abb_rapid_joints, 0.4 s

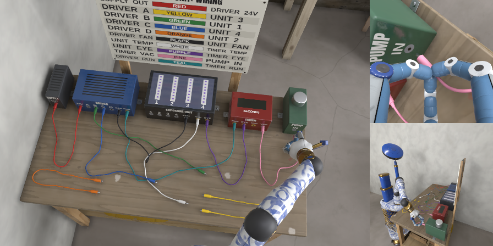R joints 28 35 -10 80 50 40 111, 664 -295 49, 67 3 -75, -75 -1 -67, 1, tips 0 -7 130, 9 3 133, -8 3 133. Torso joints 367. Base. Camera 45 97 1478, 41 4 -91, 12 -99 0
MoveAbsJ [27.8,35.4,-10.5,80.3,50.4,39.9,111.1], vmax, fine, tool0;
g_MoveTo 1.1;
Set_thumb [0.0,-7.3,130.2];
Set_index [9.0,3.2,133.3];
Set_middle [-8.3,2.9,133.5];
Set_torso [367.3];
Set_base [0.0,0.0,0.0];

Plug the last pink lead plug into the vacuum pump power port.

MoveAbsJ [27.4,35.5,-10.6,80.1,50.4,39.5,111.6], vmax, fine, tool0;
g_MoveTo 0.0;
Set_thumb [0.0,-2.6,127.4];
Set_index [-3.8,-2.5,123.2];
Set_middle [4.6,-3.1,123.4];
Set_base [-0.1,-0.2,0.0];
